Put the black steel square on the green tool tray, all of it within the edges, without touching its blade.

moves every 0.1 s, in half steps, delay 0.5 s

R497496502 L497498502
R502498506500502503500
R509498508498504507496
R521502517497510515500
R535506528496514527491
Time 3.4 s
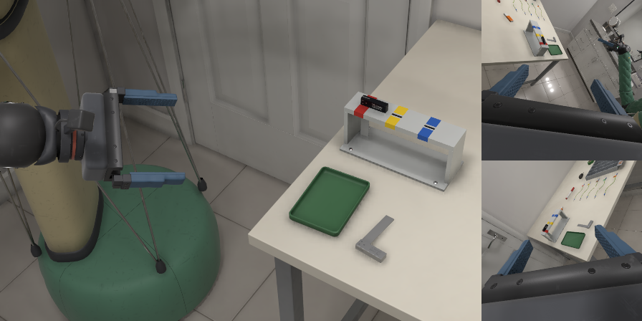C543 R464664434592532523509539408110e323690498 L512644597507541409413458475110e427712677

R548512538495518535500
R555518543494522538486
R560524552493522536500e555512444
R564530561493520536487
R565536569492520532500
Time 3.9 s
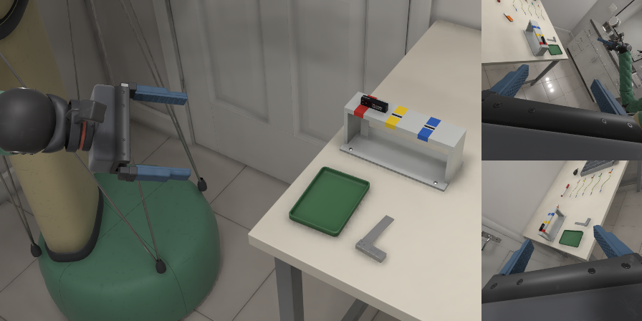C543 R468665437590539518502538407097e322688496 L512644597507541409413458475110e427712677

R564540574492518529488
R561542577493516523500
R565542581492514519492
R563538583494512515500
R562534584494510512496
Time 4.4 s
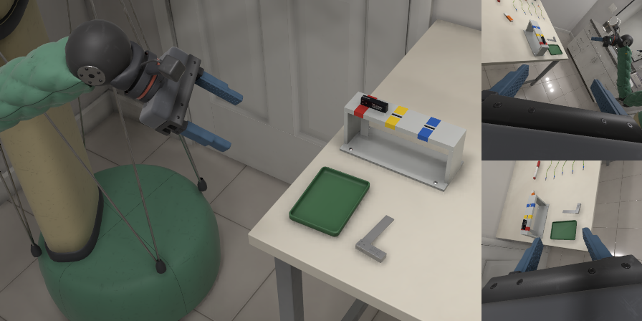C543 R484672450574568499473528408070e332689481 L512644597507541409413458475110e427712677

R552524571495508509500e582526501
R537512553497506505500e555496456
R523506535498504504500e533456394
R518506529498502504500e535428357
R521506529498502504500e548414349 L497496500
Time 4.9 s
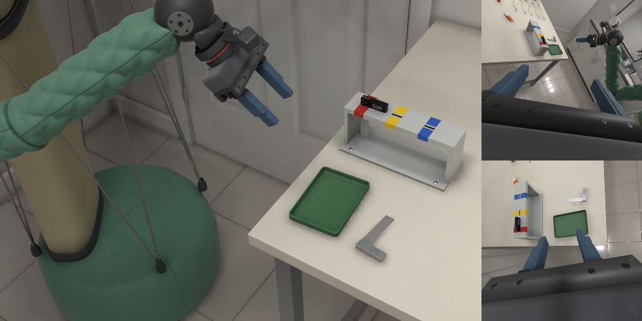C543 R502684471559579485456516411046e356699478 L512644597507541409413458475110e427712677

R525504534500502503500e570410360
R528502539498502504500e585414379
R528504542498502504500e593428405
R532502546498504504500e605440429 L498498507
R538502551498506504500e621452450
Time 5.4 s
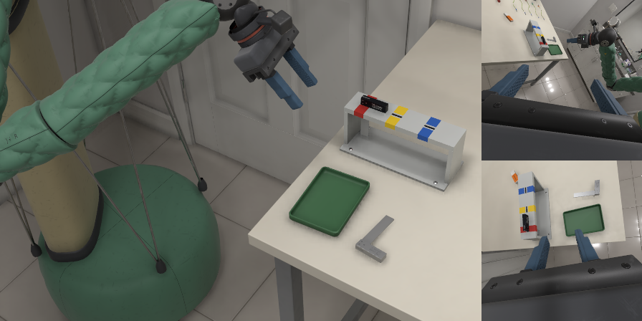C543 R511688483554582479451510413046e370694462 L512644597507541409413458475110e427712677

R545502556497506505500e630464471
R548506554497506505500e623482494
R553508550497508505500e619492508
R541510536497506505500e590496513
R528510519497504502500e556498512
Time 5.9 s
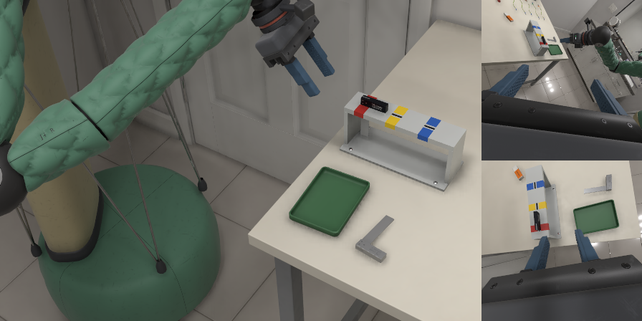C543 R519690493551583475448506415046e392675433 L512644597507541409413458475110e427712677

R512506508498502501500e526500507 L496496501
hold
hold
hold
R500496503
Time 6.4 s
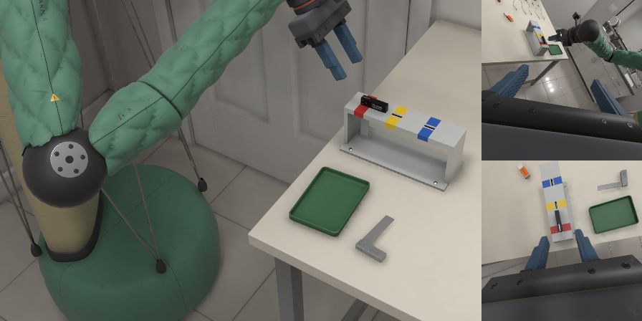C543 R532693505545584468442500419046e421669431 L512644597507541409413458475110e426712677

hold
hold
R498494504 L497498502
hold
hold
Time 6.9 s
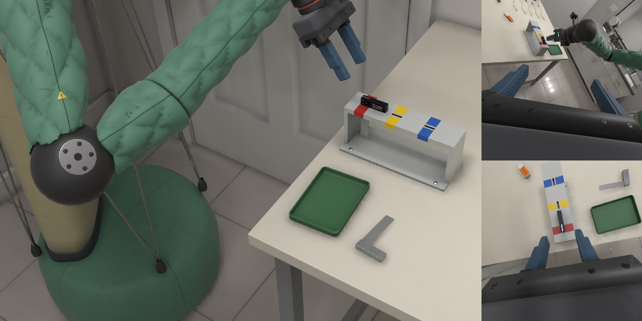C543 R533694505544584468441500419046e424669432 L512644597507541409413458475110e426712677

R498500501500500500480
R505512496
R513526490e503494495
R519540482e505488491
R524546479e507488492
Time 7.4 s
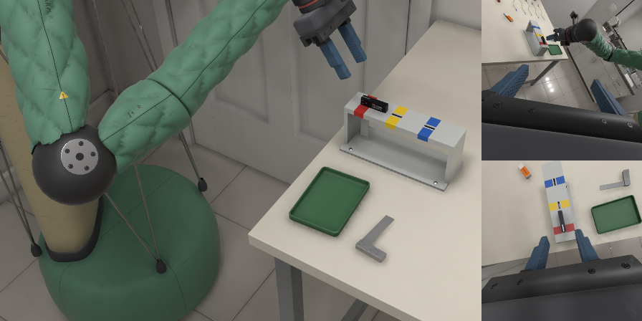C543 R533693505544584468441500419046e425669432 L512644597507541409413458475110e426712677

R523544481e508490494
R519534485e509492495
R511524491e509494498
R506512498e507498499
R501502502
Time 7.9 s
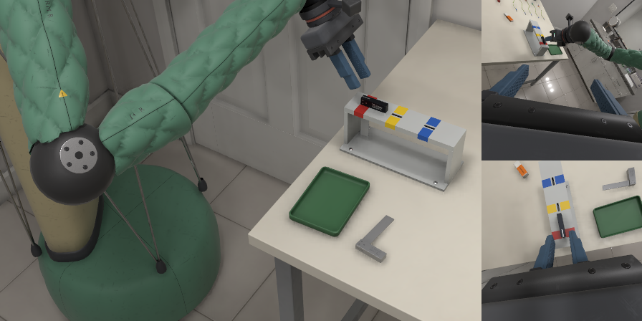C543 R536701502544584468441500419026e425668431 L512644597507541409413458475110e426712677

hold
R498496501500500500474
hold
hold
R497498502
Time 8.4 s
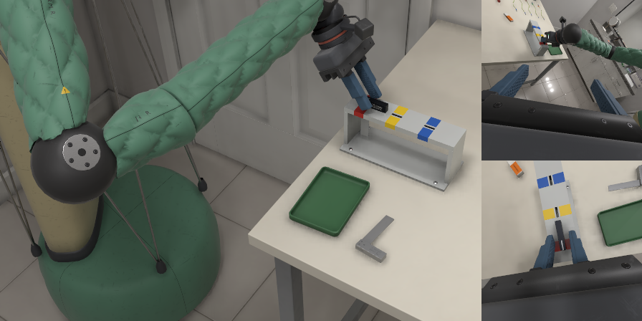C543 R541708499544584468441500419026e426665429 L512644597507541409413458475110e426712677

hold
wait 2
R498482501
R498462501
R498430501
R497408500502500499500
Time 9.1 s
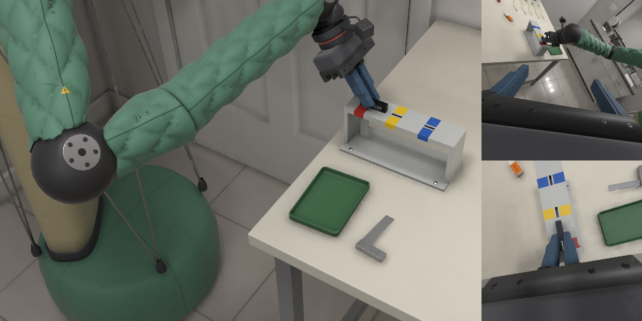C543 R541708499544584468441500419009e426665429 L512644597507541409413458475110e426712677

R494402492508504497500
R489418480515510496500
R480448459527518492500
R474484444537524486500
R473502440539524484500e414434443
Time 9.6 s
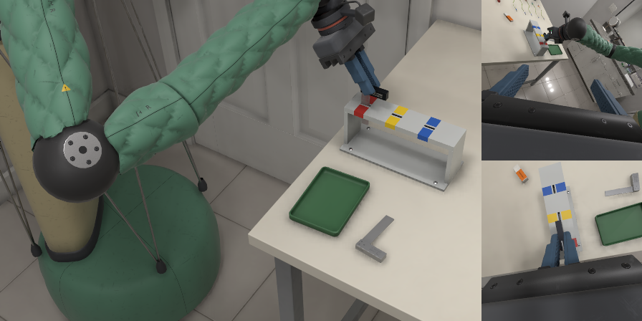C543 R541696499545584469441501419009e428662427 L512644597507541409413458475110e426712677

R473510447534522485500e425430450
R477512452530520486500 L500498503
R478518459527518489500
R478520459527516489500
R476522460527516489500
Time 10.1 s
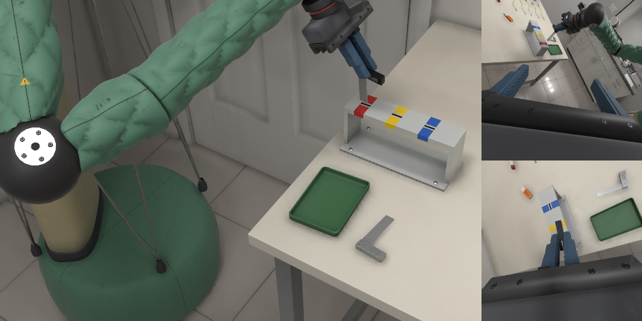C543 R537685489548586482431523431009e418654419 L512644597507541409413458475110e426712677

R475526459527516489500e423506505
R475530459530518489500e416536523
R472534458531520488500e414544533
R469544455534522485500
R466558451539526484500
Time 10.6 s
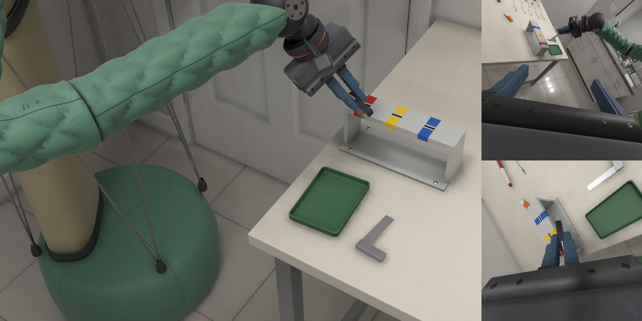C543 R531691477555583496425547453009e398639409 L512644597507541409413458475110e426712677

R466568451543528484500e406560559
R466572458542526482500e421552558
R472572468539524484500e440546553
R479562481531522488500e461538544
R485544491521514491500e481526528
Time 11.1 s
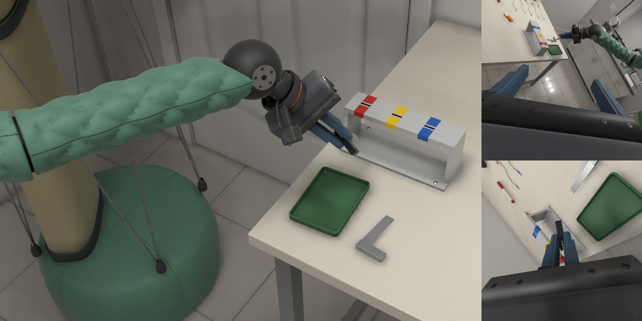C543 R524701465565576510426565484009e374645415 L512644597507541409413458475110e426712677

R490528497513508494500e491518517
R496512501506504498500e499508506
hold
hold
hold
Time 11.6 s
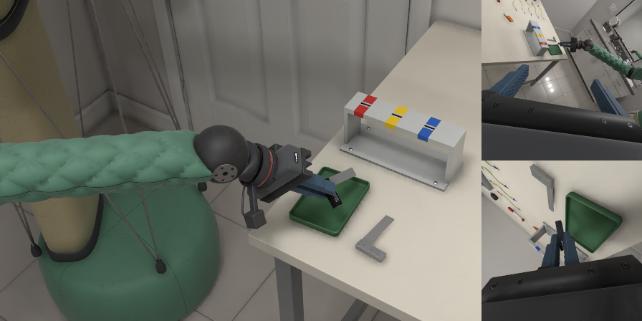C543 R517720456577562518436573524009e354658429 L512644597507541409413458475110e426712677

R498504501
R497512500
R497516500
R498512501
R498508501
R498502501
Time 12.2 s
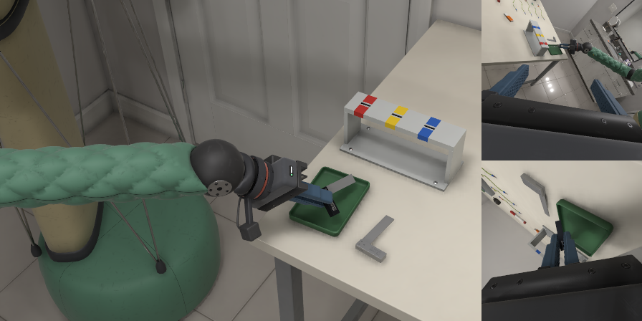C543 R517723455578560518438573528009e352661432 L512644597507541409413458475110e427712677

hold
hold
hold
hold
hold
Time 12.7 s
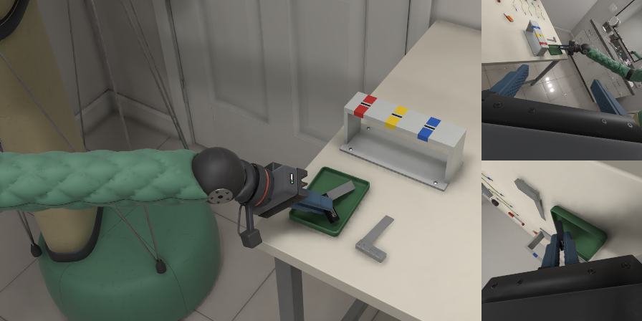C543 R517727455578560518438573528009e352662433 L512644597507541409413458475110e427712677

R496498501
hold
hold
hold
R498496501500500500517
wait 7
R494498505e503494495
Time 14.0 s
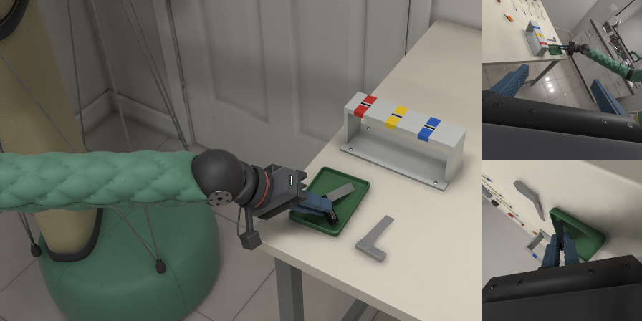C543 R516727455578560519438573528009e352662433 L512644597507541409413458475110e427712677

R483498511
R474498516
R468498518
R468490518
R471478518e477492506
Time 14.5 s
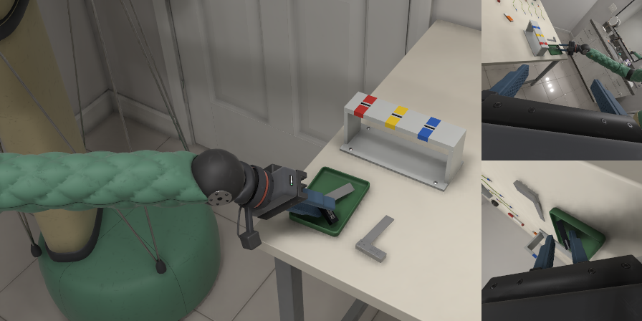C543 R516727455578560519438573528026e352662433 L512644597507541409413458475110e427712677

R471460515497498500500e476480496
R466440512490494503500e473464486
R461424508482490507519
R455414508478486507500e475436469
R455418508476484509534e480428462
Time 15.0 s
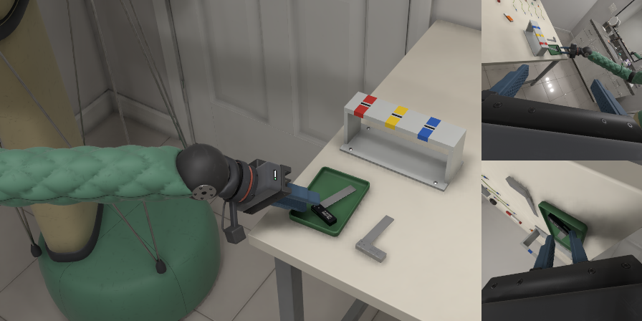C543 R510727459578560518438573528026e346661436 L512644597507541409413458475110e426712677

R461432508476484509500e488444472
R477454506482488507500e493476491
R490478503e499496498
Re503500498
R498498501
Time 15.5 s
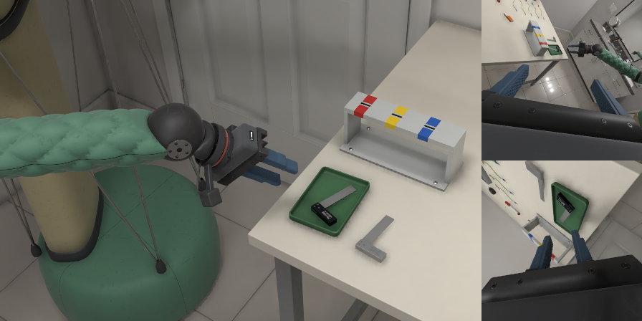C543 R499709461574566516432573513045e338651432 L512644597507541409413458475110e427712677

hold
hold
hold
hold
hold
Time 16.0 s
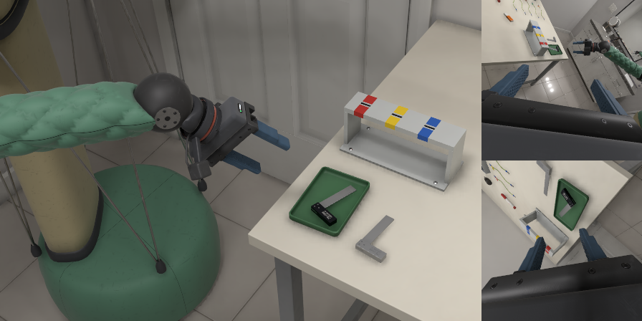C543 R495702462570570514429571501060e335644430 L512644597507541409413458475110e427712677

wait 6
R497496502498500501500
hold
hold
R498498501
hold
hold
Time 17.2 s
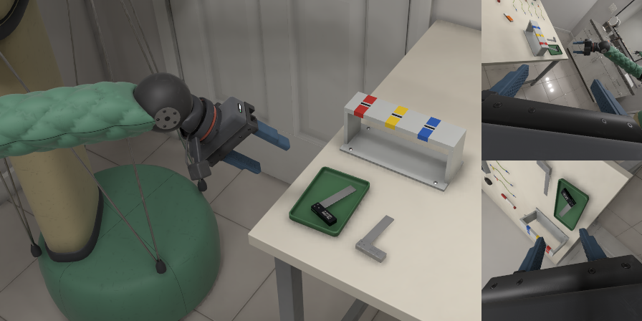C543 R495702462570570514429571501060e335644430 L512644597507541409413458475110e427712677

done
